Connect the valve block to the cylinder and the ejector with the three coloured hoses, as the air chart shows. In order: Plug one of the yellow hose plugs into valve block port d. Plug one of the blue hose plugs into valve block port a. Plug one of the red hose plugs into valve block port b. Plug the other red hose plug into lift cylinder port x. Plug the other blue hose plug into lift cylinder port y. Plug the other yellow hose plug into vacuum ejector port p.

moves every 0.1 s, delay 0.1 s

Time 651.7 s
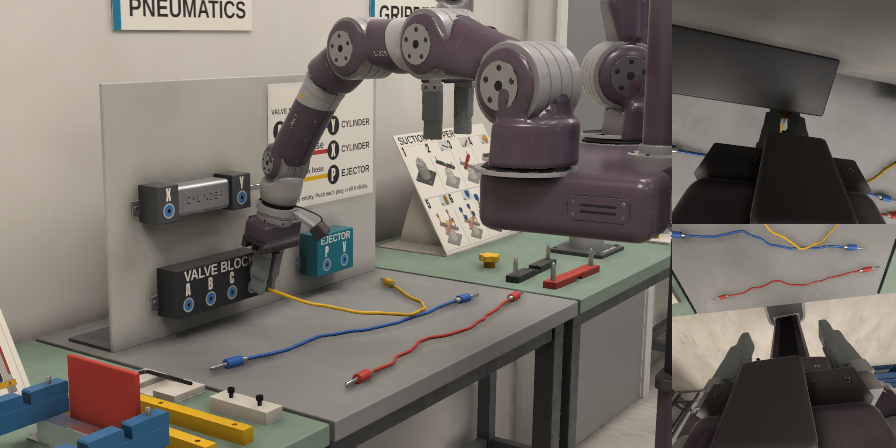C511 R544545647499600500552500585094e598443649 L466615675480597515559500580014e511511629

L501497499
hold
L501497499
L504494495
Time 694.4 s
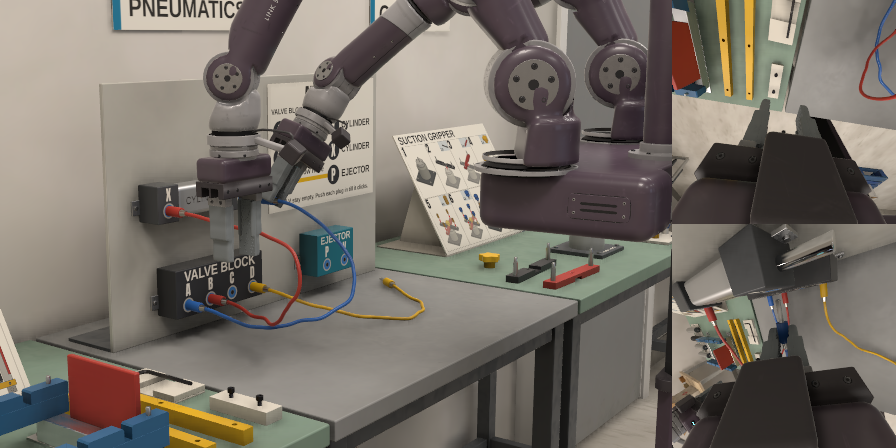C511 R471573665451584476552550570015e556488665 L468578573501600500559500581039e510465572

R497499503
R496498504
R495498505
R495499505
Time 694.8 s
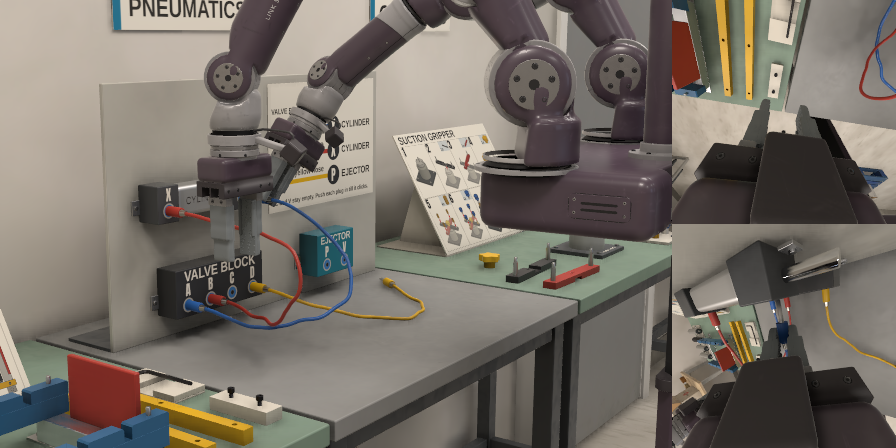C511 R468573667451584476552550570015e554489666 L468578573501600500559500581039e510465572

R496499505
hold
hold
hold
R498498504
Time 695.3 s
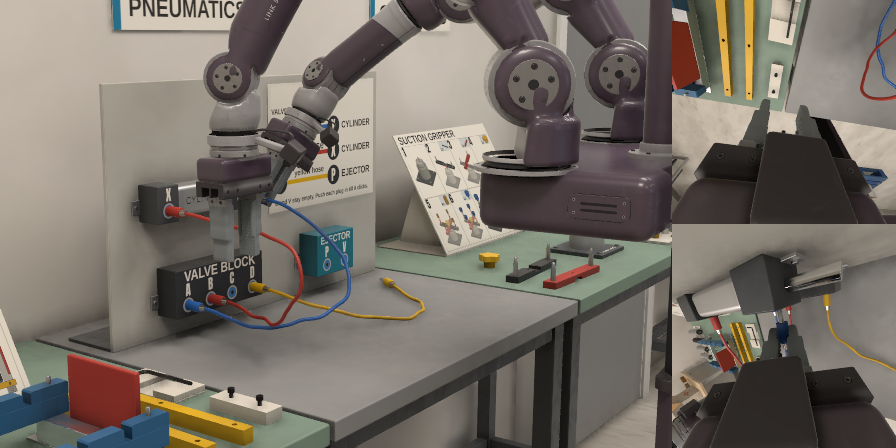C511 R466573668451584476551550570015e553490666 L468578573501600500559500581039e510464572

R493499508
R489499510
R487499511
R487499511
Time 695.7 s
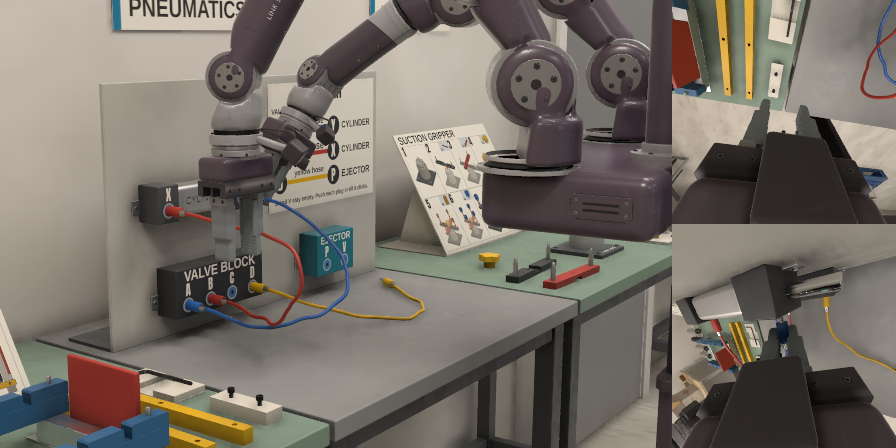C511 R465573669453585475552549570015e551492668 L469578573500600500559500581039e510465572

R486498513
R486498512
R488498511
R489498510
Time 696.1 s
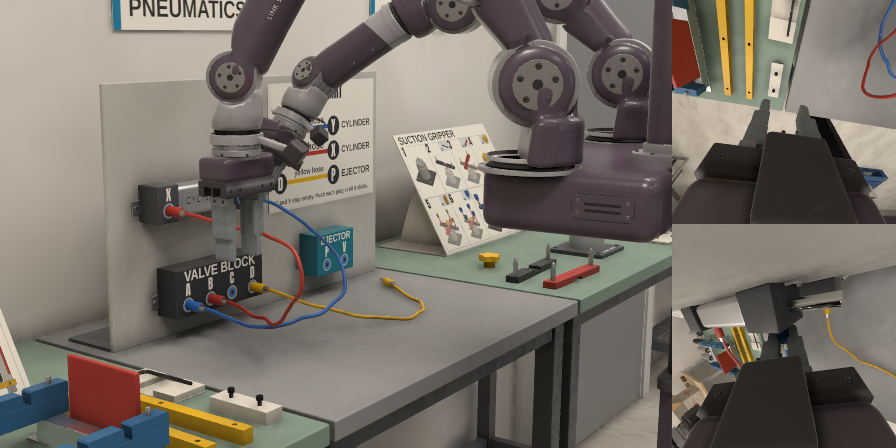C511 R462574671453585475552550570015e548495669 L469578573500600500559500581039e509465572

hold
hold
hold
R495498506
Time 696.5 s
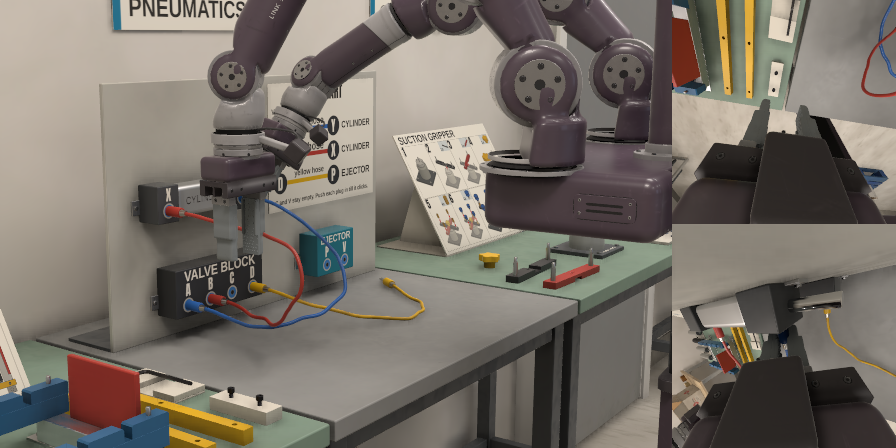C511 R462574671453585474552550570015e548496669 L469578572500600500559500581039e509465572

R500498502
R502498500
R504498499
hold
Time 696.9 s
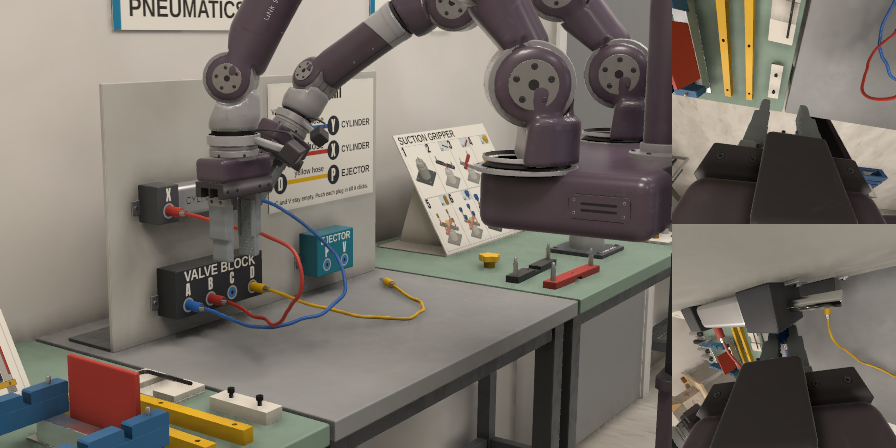C511 R462574671452584476551550570015e550493668 L468578573501600500559500581039e509465572

hold
hold
hold
R503497500500500500525
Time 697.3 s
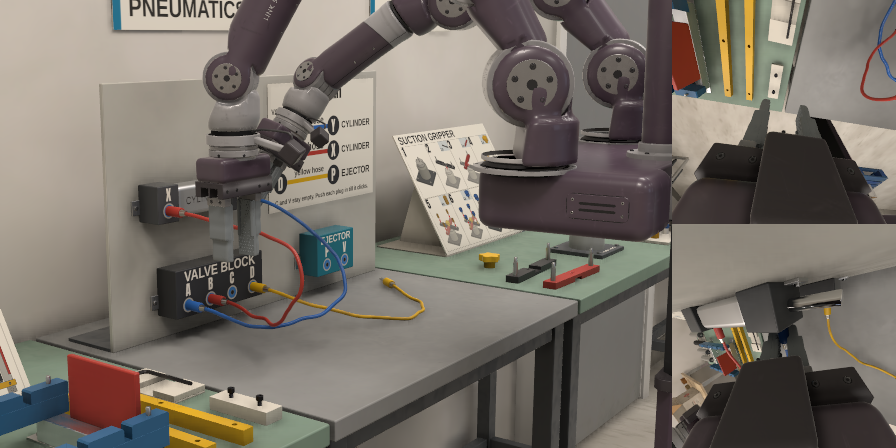C511 R462574671451584476552550570015e550493668 L468578573501600500559500581039e510464572

R503497501
R502497501
R502497501
R507495501
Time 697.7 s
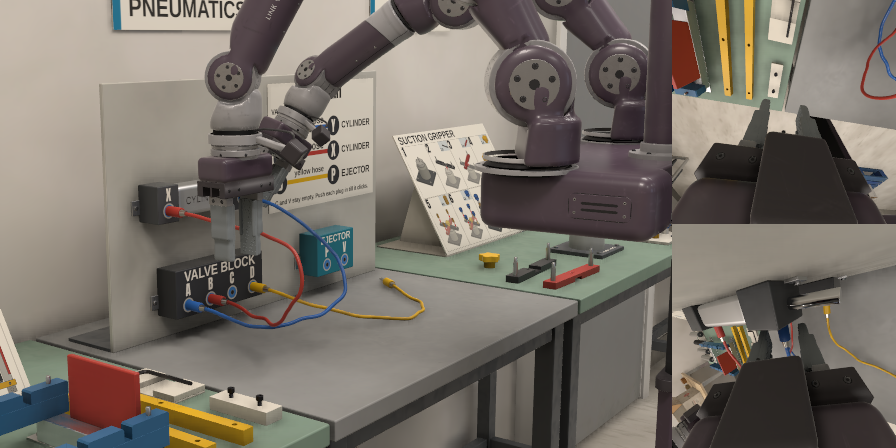C511 R463573671451584476552550570040e550493668 L469578573501600500559500581039e510464572

R515493503
R526493511503500498500e516488501
R535496521507500495500
R543504533513503489500
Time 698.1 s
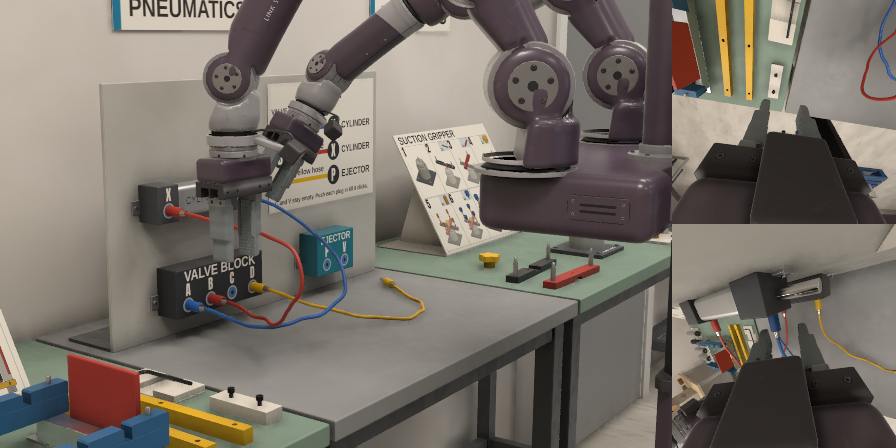C511 R470571674453585479552547571040e555489668 L468578573501600500559500581039e510465572

R547511542518507484500
R547518547521510481500
R544521549520511481500
R542524548514511484500
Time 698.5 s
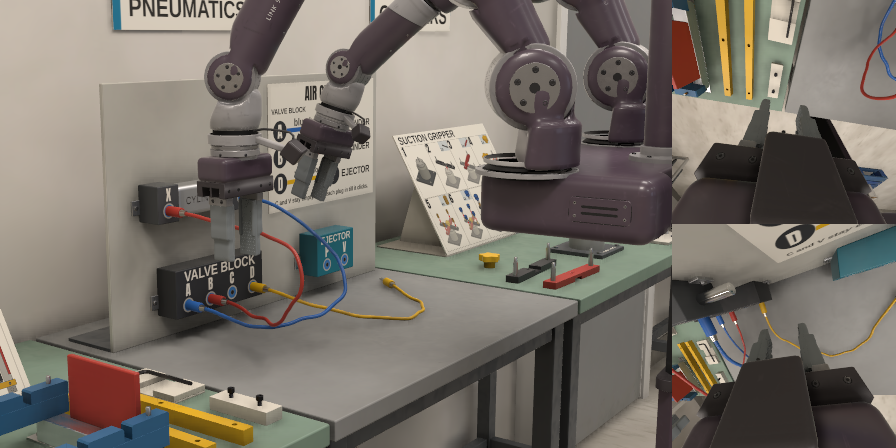C511 R490578694474596509569512572040e559483670 L468578573501600500559500581039e510465572

R541526546508512489500
R539527544503512492500
R538529543500512493500
R537531542499512493500
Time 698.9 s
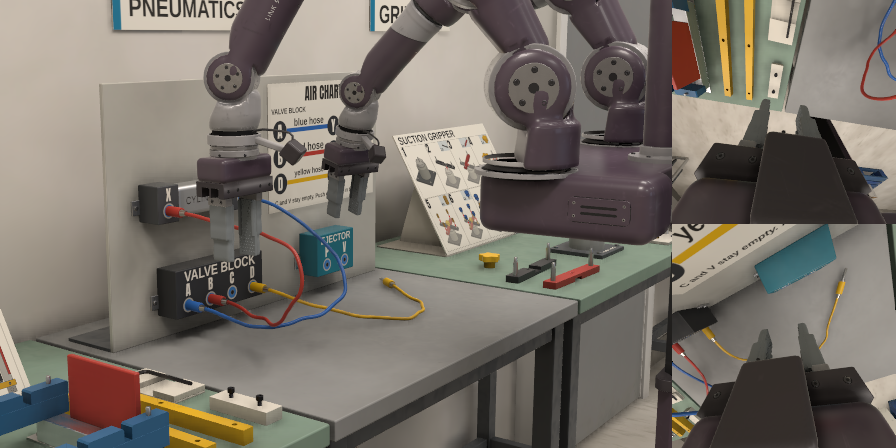C511 R504588710488598517579499561040e559487675 L468578573501600500559500581039e510465572

R535533541498512494500
R533535540499512496500
R530536539502511499500
R526535533504510502500
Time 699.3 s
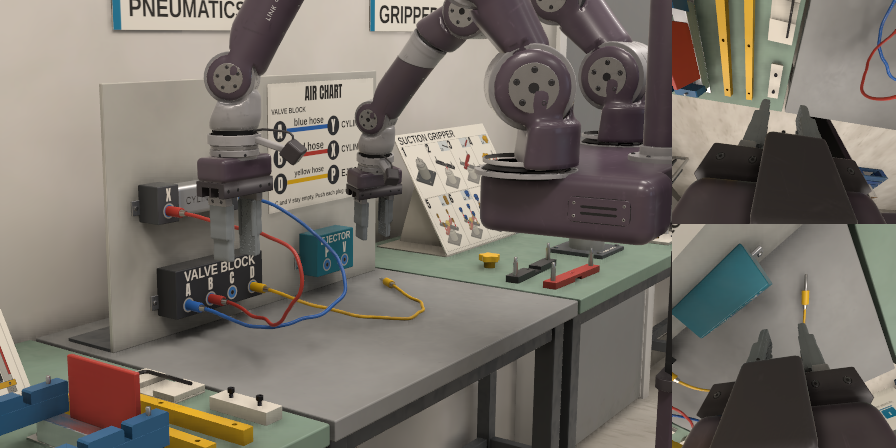C511 R517602728498599516588495547040e559497687 L468578573501600500559500581039e510465572

R520531527505509505500
R513525519505507506500
R508520511504505505500
R504513506503503504500
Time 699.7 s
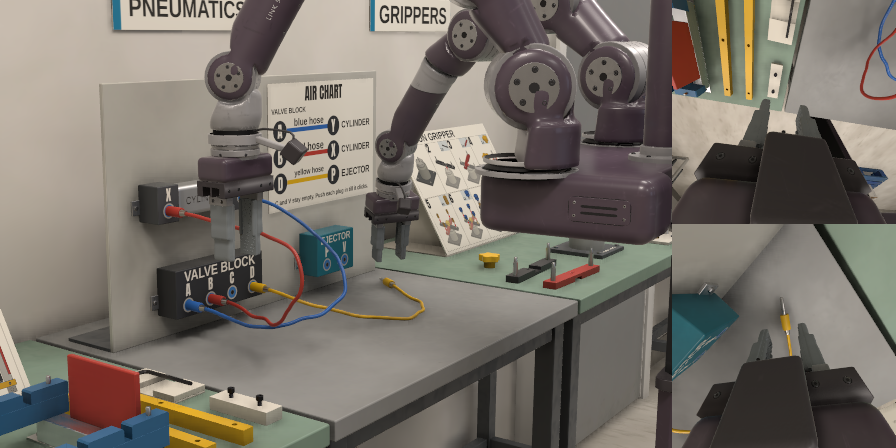C511 R524615739493597522593498536040e562508695 L468578573500600500559500581039e510465572

R502508502502502503500
hold
R501500500501500500500
hold
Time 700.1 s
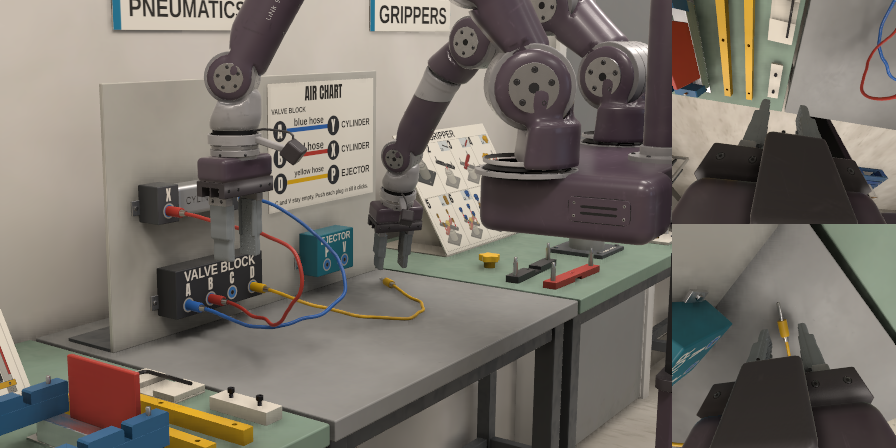C511 R524617739491597524594500534040e563509695 L468578573501600500559500581039e510465572

hold
R501504498
R501509497
R501516497500499500500
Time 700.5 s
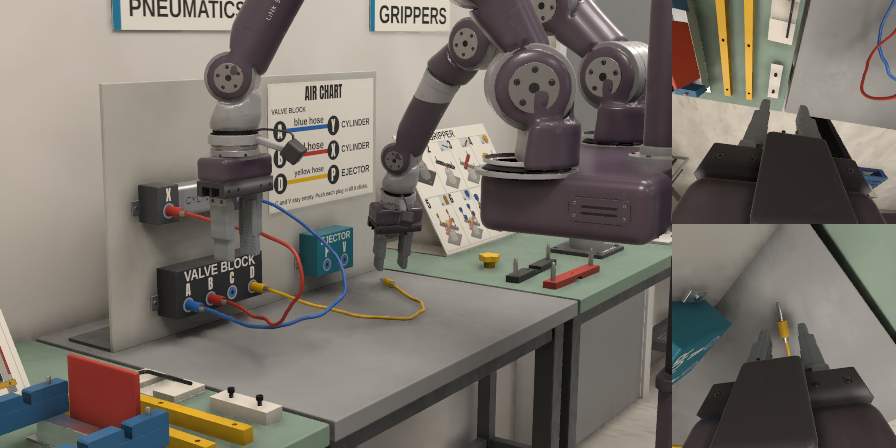C511 R524619739492597524594500534040e563511695 L468578573501600500559500581039e510465572

R501520498
R501518498500499501500
R501512499
R501506499
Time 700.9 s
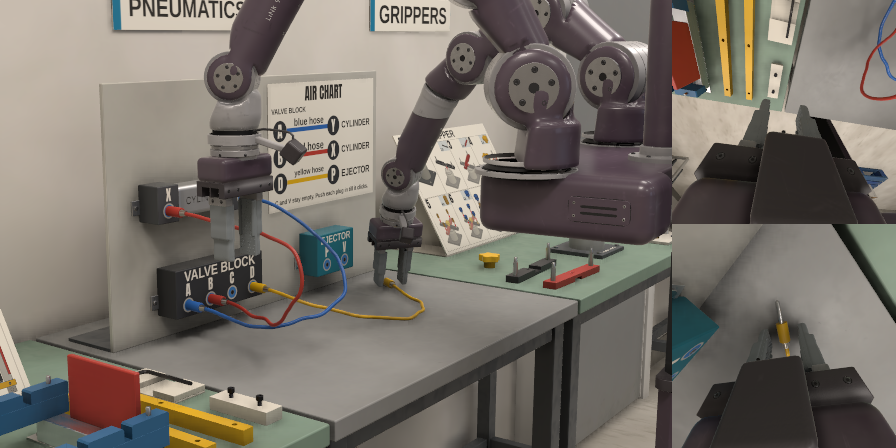C511 R524626738491597524593500536040e562516696 L468578573501600500559500581039e510465572

R501503500
hold
hold
hold
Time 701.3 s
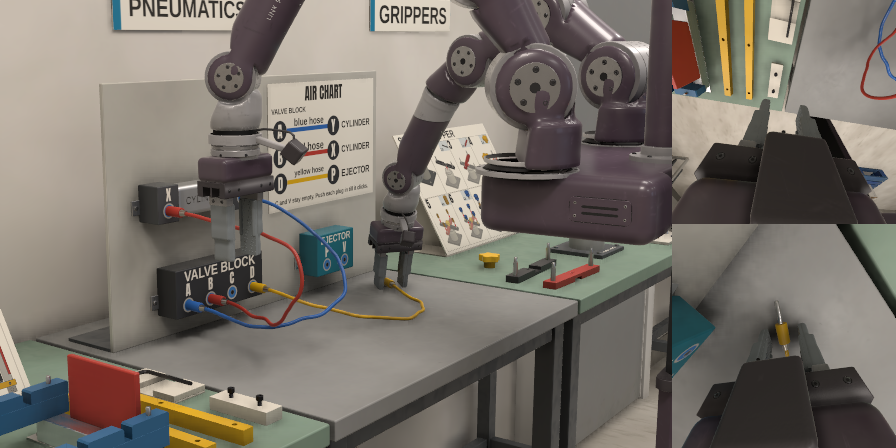C511 R524627738490597524593500536039e562517696 L469578573500600500559500581039e510465572

R501500499500500499461
R501499499
R502499499
hold
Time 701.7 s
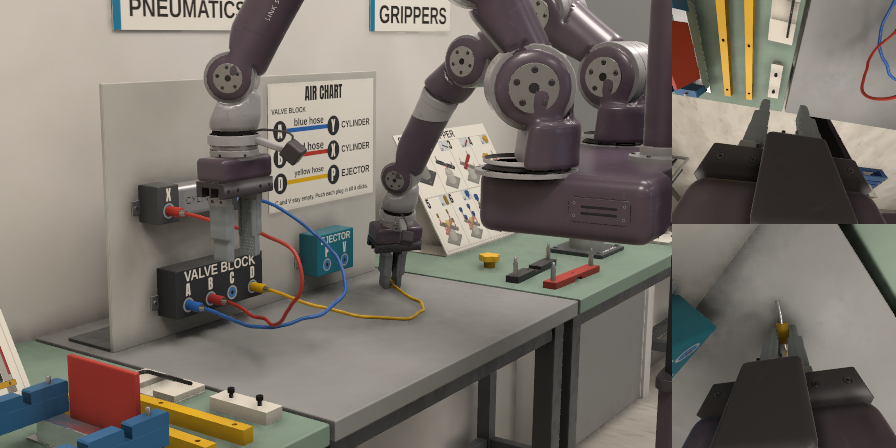C511 R524627738491597524593500536015e562517696 L468578573501600500559500581039e510465572

hold
hold
hold
hold
R501496500499500497500
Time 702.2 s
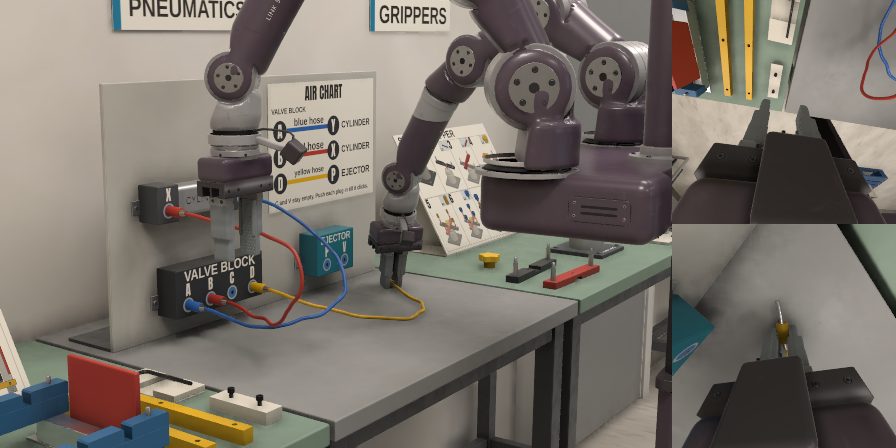C511 R524627738491597524593500536015e562517696 L468578573501600500559500581039e510465572

R503492499496499494500
R504486496493496490500
R505481493490492488500
R506472485489485489500
